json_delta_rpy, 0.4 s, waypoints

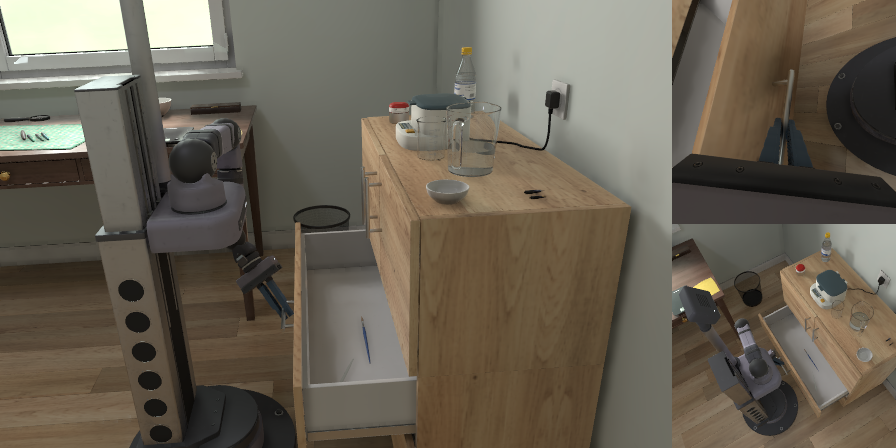R 235 146 61, 53 -42 -74, -81 0 -58, 12. Camera 330 -1276 938, 4 92 -39, 100 -6 -4

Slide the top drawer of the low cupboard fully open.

{"arm": {"position": {"x": -62.6, "y": -1.2, "z": 2.1}, "rotation": {"roll": -0.4, "pitch": 0.4, "yaw": 0.0}, "grip": 0.00}}
